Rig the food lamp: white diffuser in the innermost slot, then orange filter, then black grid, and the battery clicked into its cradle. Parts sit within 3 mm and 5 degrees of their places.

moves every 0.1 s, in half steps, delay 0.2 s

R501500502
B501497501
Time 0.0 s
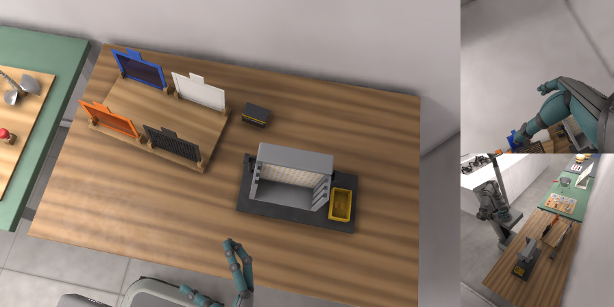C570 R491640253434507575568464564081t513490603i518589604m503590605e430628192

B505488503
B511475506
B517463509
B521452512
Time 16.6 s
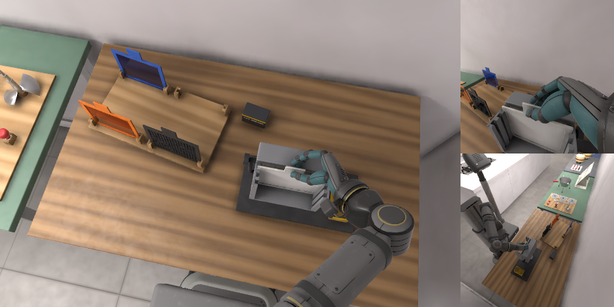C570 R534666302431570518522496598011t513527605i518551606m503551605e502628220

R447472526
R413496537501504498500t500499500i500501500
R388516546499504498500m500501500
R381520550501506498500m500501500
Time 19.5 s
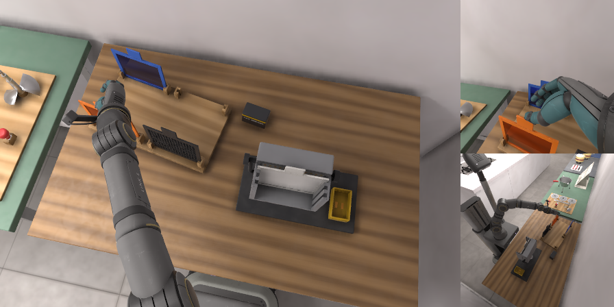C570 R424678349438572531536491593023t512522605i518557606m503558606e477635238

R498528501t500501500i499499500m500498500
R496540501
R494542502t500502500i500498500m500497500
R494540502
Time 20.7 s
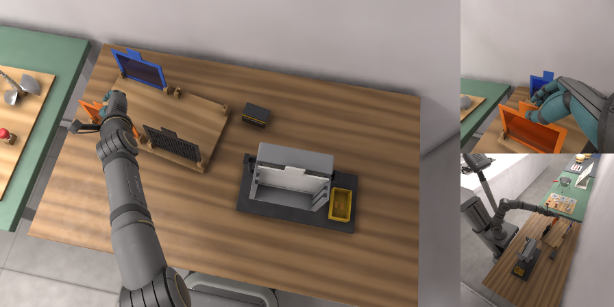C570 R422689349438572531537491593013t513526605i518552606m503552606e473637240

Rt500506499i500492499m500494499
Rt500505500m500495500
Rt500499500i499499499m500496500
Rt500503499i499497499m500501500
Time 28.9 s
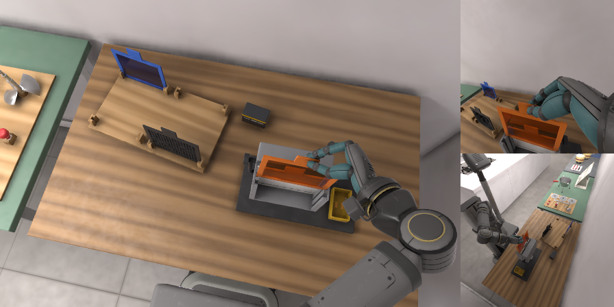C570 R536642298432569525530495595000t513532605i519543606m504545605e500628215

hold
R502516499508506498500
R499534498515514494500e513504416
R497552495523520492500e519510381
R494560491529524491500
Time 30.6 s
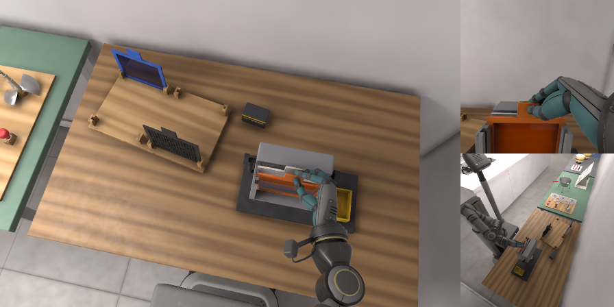C570 R534667297454561565553460575001t513533604i520547607m504547606e507637179

Rt500497500i500504500m500502499
Rt500496500i500505500m500504500
Rt501496500i500506499
Rt501498500i501507498m500502500
Rt500501500i501504498
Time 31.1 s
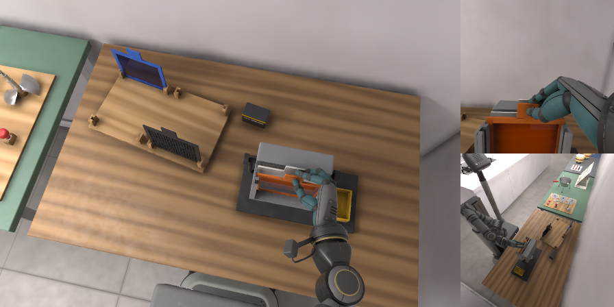C570 R534668297454561565553460575008t513528604i519549607m503550605e508637179

Rt500501500i500501500m500501500
hold
R501500502
hold
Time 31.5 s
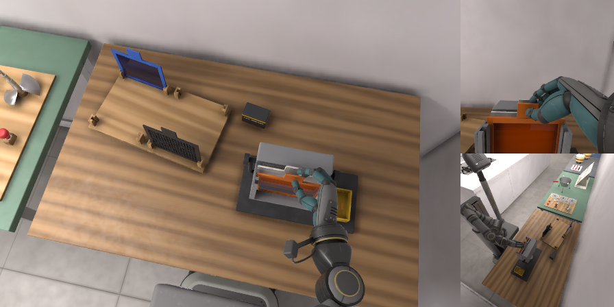C570 R534668297454561565553460575011t514528604i520552606m503551605e508637179

hold
R508480492502500499500e478492504
R514460484e461488508
R519446477i500501500m500499500
R517450477
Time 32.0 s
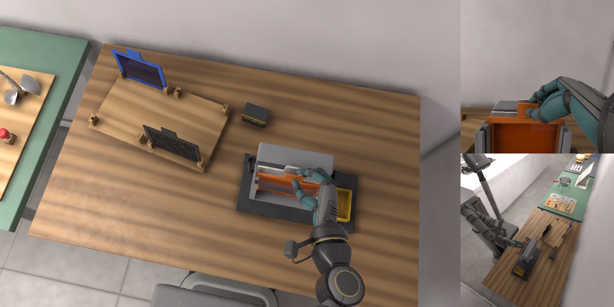C570 R535666296454560565553460575011t514528604i519552606m503552605e505636179

R512466484t499500500i499500499
Ri499499499
hold
Ri499499500
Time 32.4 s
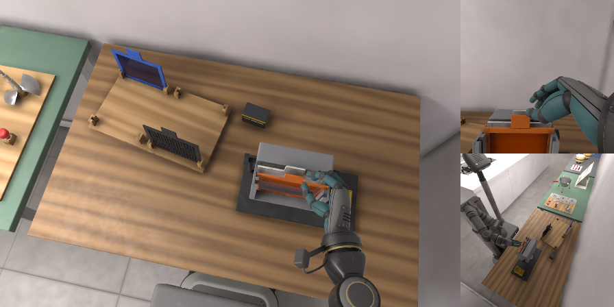C570 R537659292454560565553459574011t514528604i519552606m503551605e501636179

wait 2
R501498502e488492511
Re478488518
hold
Re485492514
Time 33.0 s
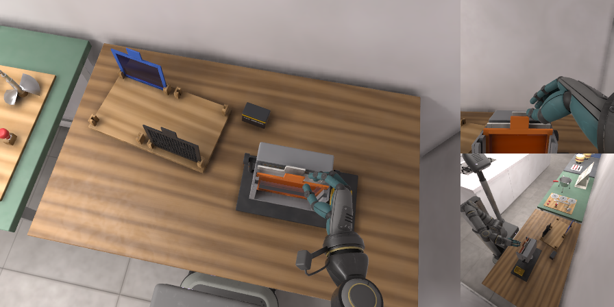C570 R537658292454560565553459574010t513528604i518551606m503551605e499635181

hold
hold
hold
B499501500
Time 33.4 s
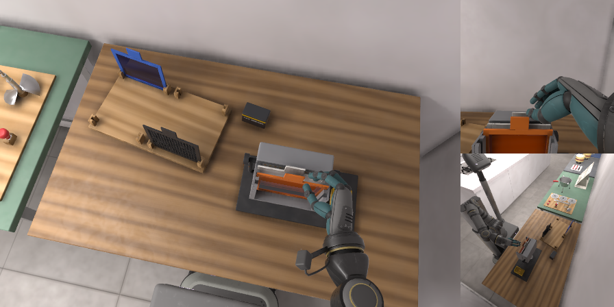C570 R537658292454560565553459574010t513528604i518551606m503551605e497634182

B491504500
R501500502 B477509500
B465514500
R496496493500500500500 B462515500
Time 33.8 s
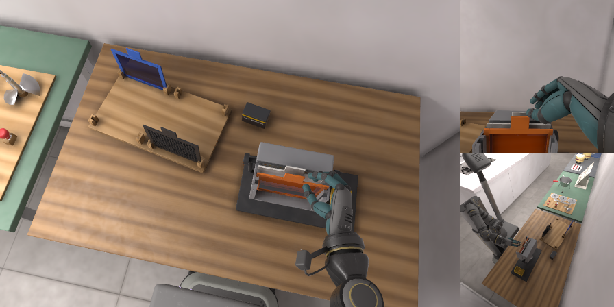C570 R536658291454560565553460575010t513528604i518551606m503551605e495634179

B471512500
B486507500
R506504509 B497512500
B501526501
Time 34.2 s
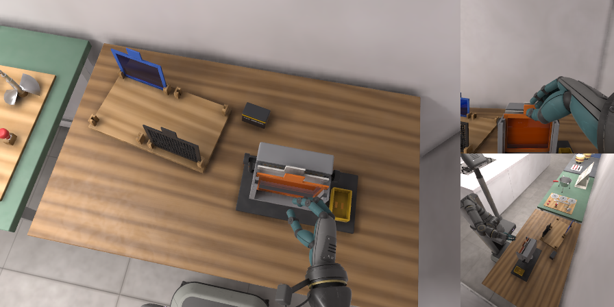C570 R528657278454560565553459574010t513528604i518551606m503551605e488633169

B500543501
B500553501
B499554501
B500547501
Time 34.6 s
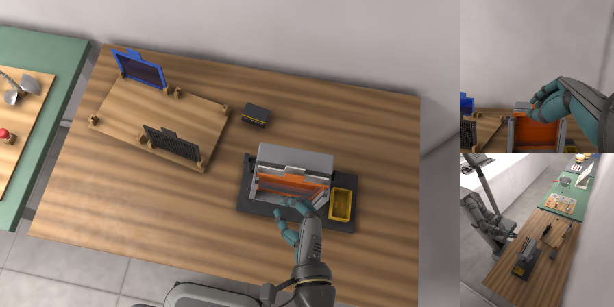C570 R517658281454560565553460575010t513528604i518551606m503551605e474634172

B500533501
B501516500
B509507500
B522508500
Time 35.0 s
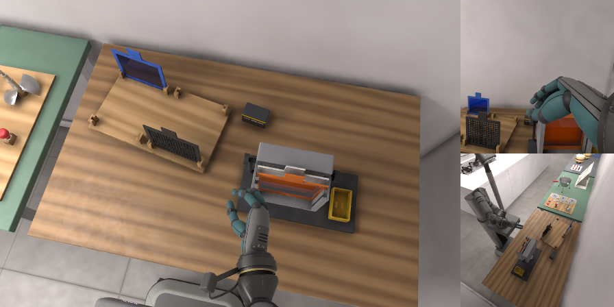C570 R500658284454560565553460575010t513528604i518551606m503551605e461633174

B535514500
B538516500
B530512500
hold
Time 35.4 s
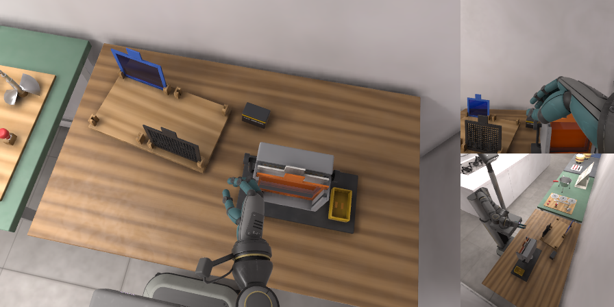C570 R499658292454560565553460575010t513528604i518551606m503551605e459633183

hold
hold
hold
hold
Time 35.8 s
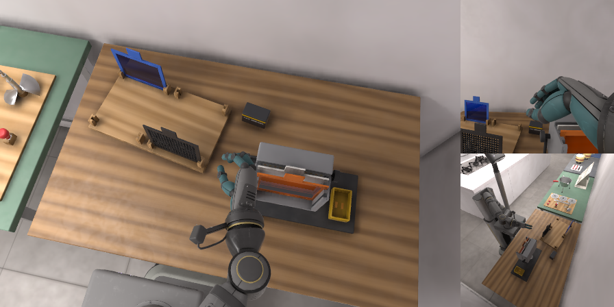C570 R497658301454560565553460575010t513528604i518551606m503551605e457633190

hold
hold
R491502506493496498500
R481502513486492493500t500499500m500501500
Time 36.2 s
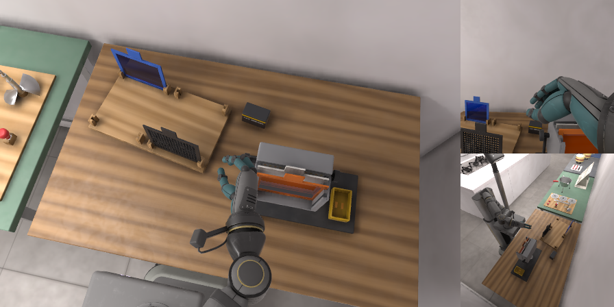C570 R497658300454560565553460575010t513528604i518551606m503551605e457633190

R466504521475484490500
R459506525467482486500i500501500
R453510526463480485500t500499500
R451510527463480483500t500499500m500501500
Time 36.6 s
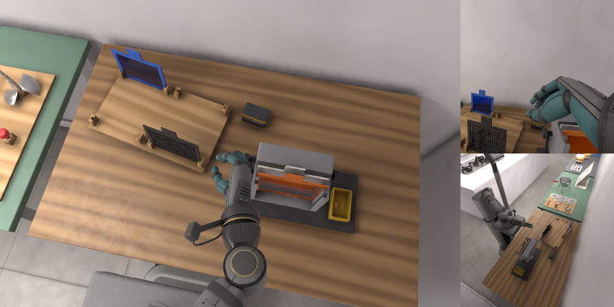C570 R492659302453570553545467583012t513527604i518551606m503552605e455632194

R451512527461478483500i500501500
R453512526460480481500t500499500i500501500m500501500
R456514523460482479500m500501500
R460514523462484479500t500499500i500501500m500501500
